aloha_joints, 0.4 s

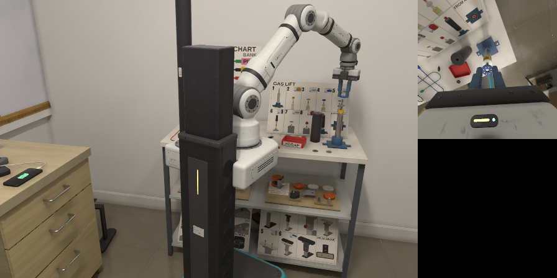R joints 19 40 75 0 66 -18, 660 -207 258, -1 1 -100, -2 -100 -1, 23. Torso joints 488. Base. Camera -991 -608 606, 76 55 -34, 58 -81 0
[0.333, 0.694, 1.306, 0.003, 1.153, -0.317, 0.21, 0.488, 0.000, 0.000, 0.000]

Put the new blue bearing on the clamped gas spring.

[0.334, 0.696, 1.313, 0.002, 1.141, -0.316, 0.00, 0.488, 0.000, 0.000, 0.000]
